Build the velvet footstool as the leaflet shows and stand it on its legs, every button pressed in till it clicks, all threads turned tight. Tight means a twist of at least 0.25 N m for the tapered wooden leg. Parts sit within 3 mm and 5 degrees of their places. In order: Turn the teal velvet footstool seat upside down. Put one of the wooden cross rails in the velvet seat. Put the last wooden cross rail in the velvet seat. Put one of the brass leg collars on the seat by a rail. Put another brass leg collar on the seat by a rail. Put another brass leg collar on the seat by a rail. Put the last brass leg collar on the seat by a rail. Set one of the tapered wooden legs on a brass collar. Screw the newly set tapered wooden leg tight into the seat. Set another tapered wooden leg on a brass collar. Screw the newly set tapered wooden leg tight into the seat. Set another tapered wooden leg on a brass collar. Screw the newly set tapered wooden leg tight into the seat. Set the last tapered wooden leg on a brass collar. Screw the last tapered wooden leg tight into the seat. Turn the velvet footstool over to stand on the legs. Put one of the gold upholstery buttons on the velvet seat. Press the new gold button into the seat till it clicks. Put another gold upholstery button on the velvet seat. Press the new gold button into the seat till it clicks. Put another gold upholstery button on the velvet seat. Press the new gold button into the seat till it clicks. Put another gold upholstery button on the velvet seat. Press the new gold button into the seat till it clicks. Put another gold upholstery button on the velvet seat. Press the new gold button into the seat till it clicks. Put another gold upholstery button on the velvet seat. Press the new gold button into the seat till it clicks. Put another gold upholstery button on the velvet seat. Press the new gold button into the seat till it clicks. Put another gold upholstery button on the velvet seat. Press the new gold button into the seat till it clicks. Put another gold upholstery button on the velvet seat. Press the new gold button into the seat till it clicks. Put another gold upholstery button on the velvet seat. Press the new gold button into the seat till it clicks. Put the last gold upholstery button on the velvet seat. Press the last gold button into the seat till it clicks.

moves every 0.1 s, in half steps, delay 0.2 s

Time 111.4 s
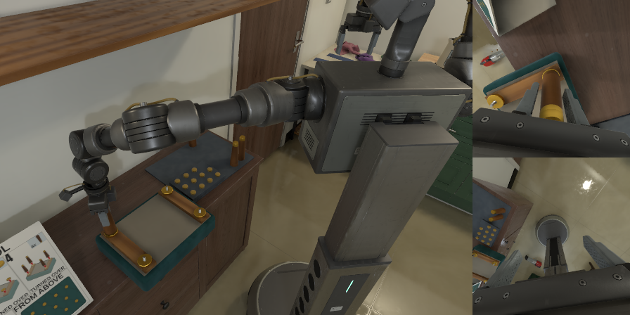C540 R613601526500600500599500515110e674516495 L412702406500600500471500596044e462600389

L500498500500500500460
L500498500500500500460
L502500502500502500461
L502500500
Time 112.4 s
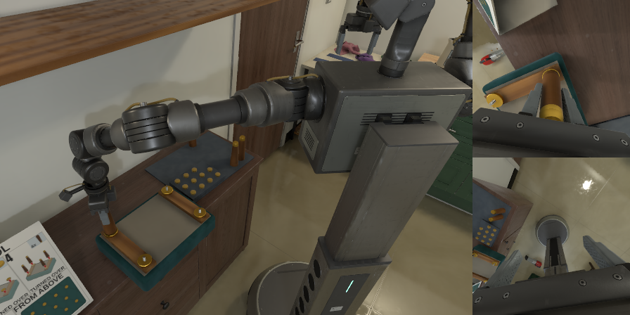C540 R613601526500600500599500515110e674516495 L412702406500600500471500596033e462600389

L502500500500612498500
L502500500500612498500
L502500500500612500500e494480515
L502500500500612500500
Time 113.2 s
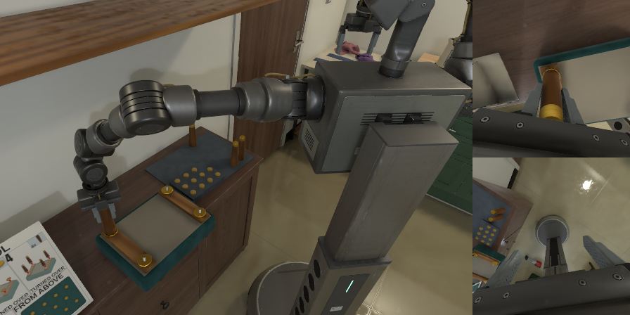C540 R613601526500600500599500515110e674516495 L412702406500600500592500538033e460590395

L502500500500614500500
L502500500500612500500
L502500500500612500500
L502500500498612500500
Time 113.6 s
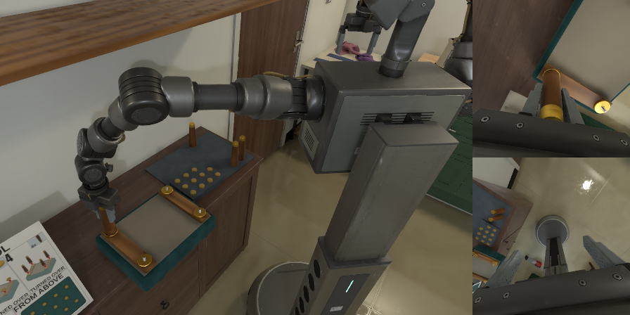C540 R613601526500600500599500515110e674516495 L412702406500600500592500460033e458586400

L502500500498614500500
L502498500500612500500e495492519
L502498500500612500500
L502498500500612500500
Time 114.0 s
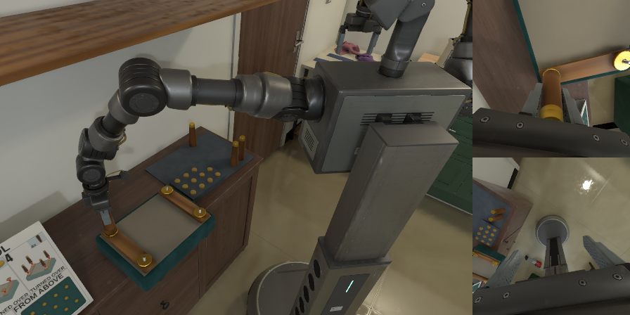C540 R613601526500600500599500515110e674516495 L412702406500600500536500407033e456584406

L502498500500612500500
L502498500500612500500
L502498500500614500500
L502498500500612500500
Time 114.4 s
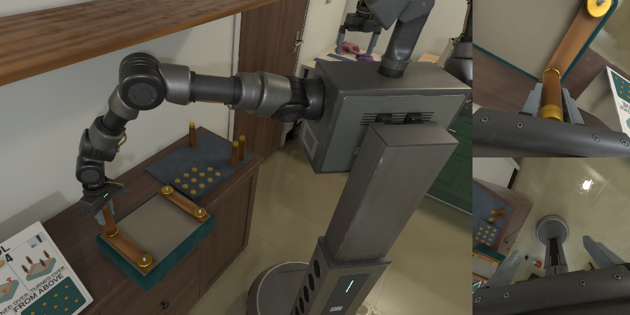C540 R613601526500600500599500515110e674516495 L412702406500600500459500409033e455582410

L502498500500604500511
L502498500500570500500
hold
hold
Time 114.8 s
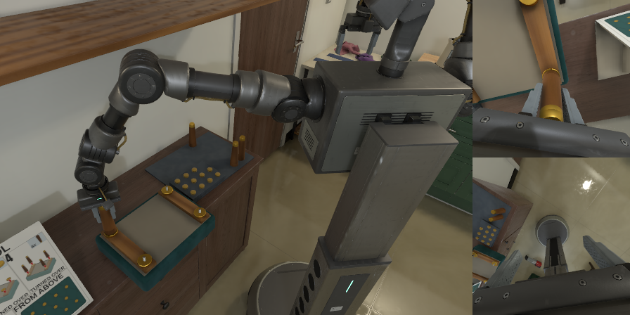C540 R613601526500600500599500515110e674516495 L412702406500600500407500463033e454582416

L500498500500492500500
L498500500500456500500
L498500500498416500500e505502477
L500500500498392500500
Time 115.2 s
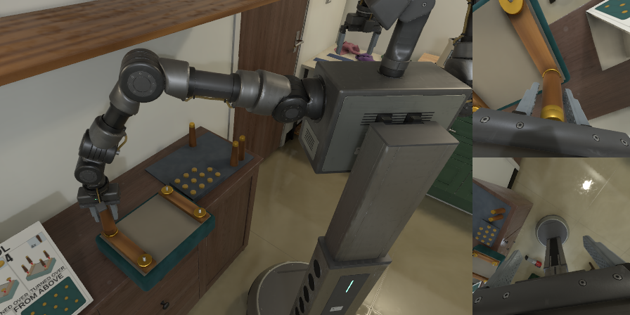C540 R614601526500600500599500515110e674516495 L413702406500600500403500474044e454582416

L502498500500388500500
L502500500500388500500
L500500500500386500500
L500500500500388500500
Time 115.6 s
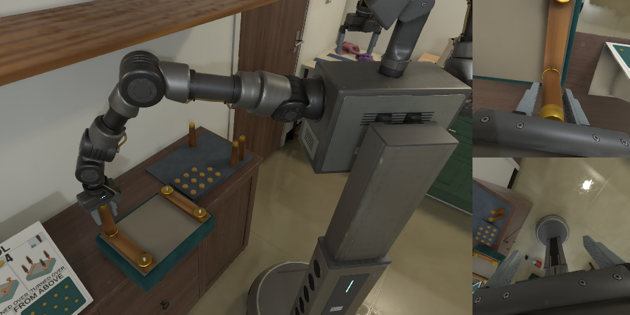C540 R613601526500600500599500515110e674515495 L412702406500600500440500420044e455582412

L500498500500388500500
L500498500500388500500
L500500498498388500500
L500500500500388500500
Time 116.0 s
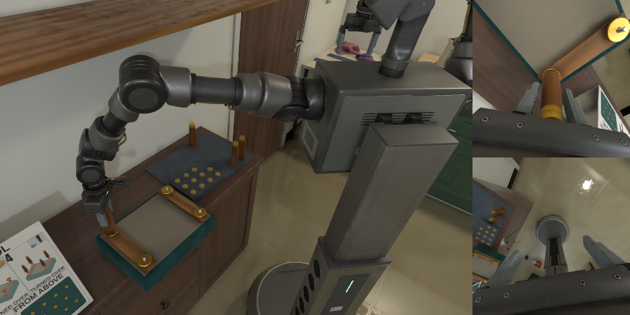C540 R613601526500600500599500515110e674515495 L412702406500600500516500401044e456583407

L500500500500388500500e510514470
L500498500500386500500
L500498500500388500500
L502500500500388500500
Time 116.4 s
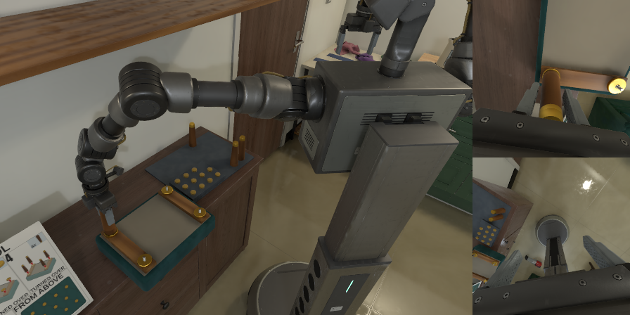C540 R614601526500600500599500515110e674516495 L412702406500600500581500442044e457586402

L502500500500388500500
L500500502500388500500
L500498500500388500500
L500500500500388498500
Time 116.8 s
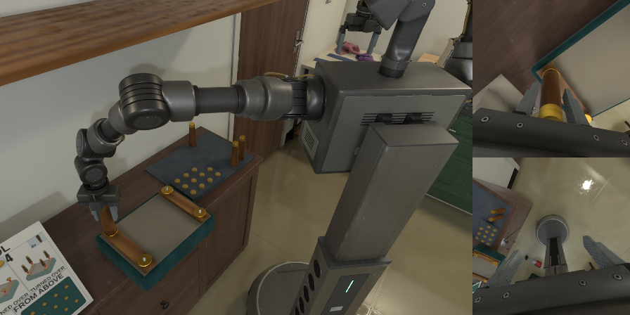C540 R614601526500600500599500515110e674516495 L412702406500600500598500518044e459589397

L500500498500386498500
L500500500500388500500
L502498500500388500500e511532476
L502498500500388500500
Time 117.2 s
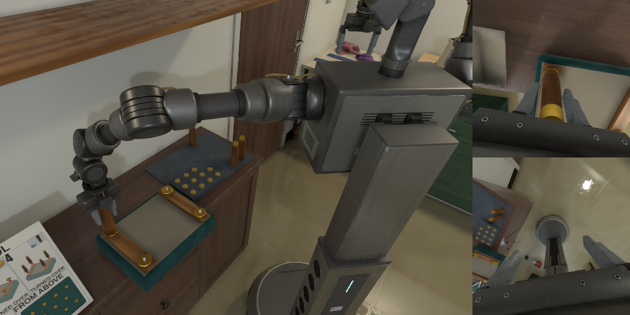C540 R614601526500600500599500515110e674516495 L412702406500600500556500583044e460593393

L500500500500396500500
L500500500500432500500
hold
L500500502500496500500
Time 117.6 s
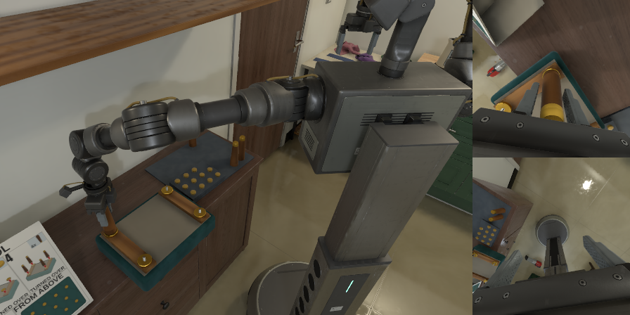C540 R614601526500600500599500515110e674516495 L412702406500600500482500598044e462600389

L500500502500500500460
L502500500500500500460
L502498500500500500462
hold
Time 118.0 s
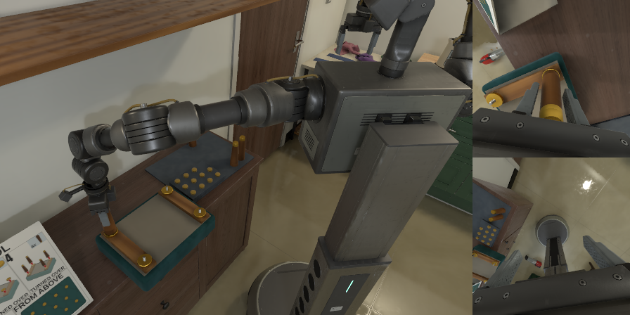C540 R614601526500600500599500515110e674516495 L412702406500600500470500595038e462600388

hold
hold
hold
hold
L502498500500544500500
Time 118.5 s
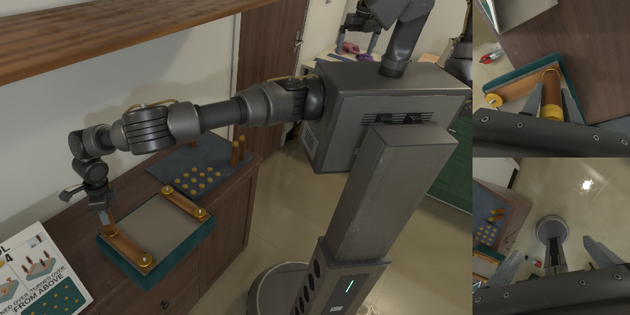C540 R613601526500600500599500515110e674516495 L412702406500600500470500595033e462600388

L502498500500590500500
L502498500500612500500
L502498500500612500500
L502498500500612500500
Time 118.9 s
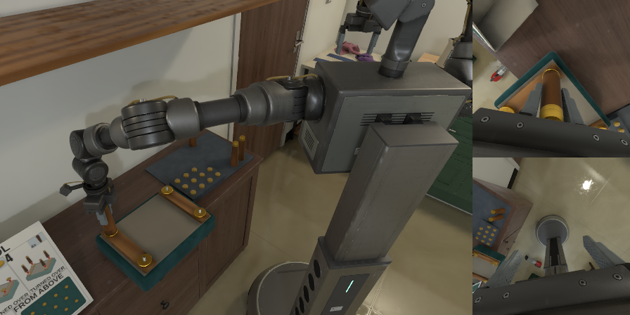C540 R613601526500600500599500515110e674516495 L412702406500600500509500600033e462598390

L502498500500614500500
L502498500500612500500
L502498500498612500500
L502498500498612500500
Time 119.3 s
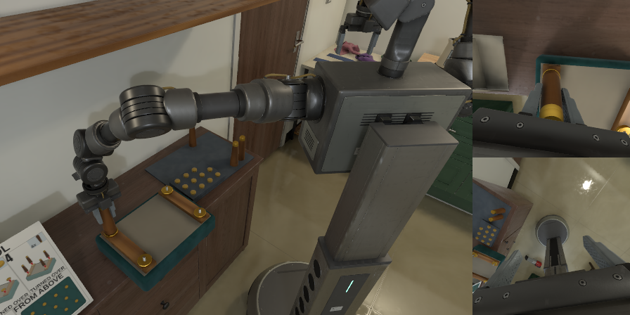C540 R613601526500600500599500515110e674516495 L412702406500600500578500563033e460592393

L502498500498612500500
L502498500500612500500
L502498500500612500500
L502498500500612500500
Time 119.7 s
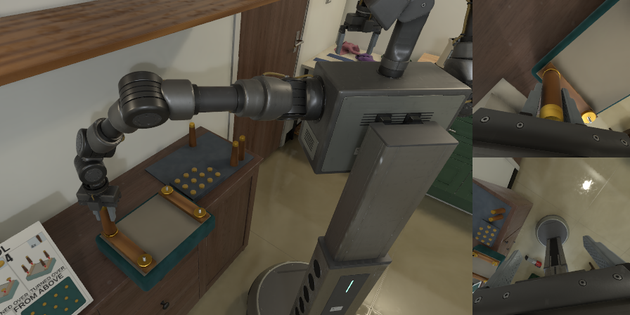C540 R613601526500600500599500515110e674516495 L412702406500600500599500489033e459588398

L502498500500614500500e495488519
L502498500500612500500
L502498500500612500500
L502498500500614500500
